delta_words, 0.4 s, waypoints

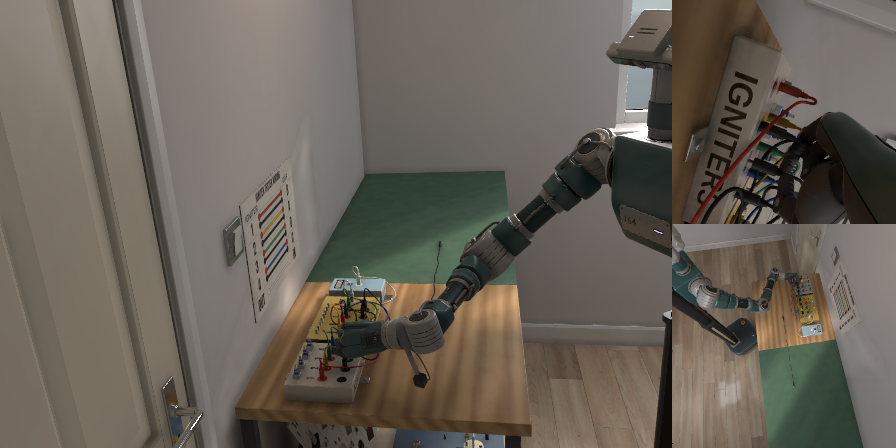R -42 773 1322, -38 37 85, -92 -2 -40, 0, tips 15 39 105, 19 53 108, 6 45 63, -10 42 56, -22 41 51. Base. Camera 851, -3 34 94, 100 8 0

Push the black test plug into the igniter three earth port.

R right 1 down 16 away 2 tipaway 0t505517490i503483488m500500500r500502499l500501500 B500500500
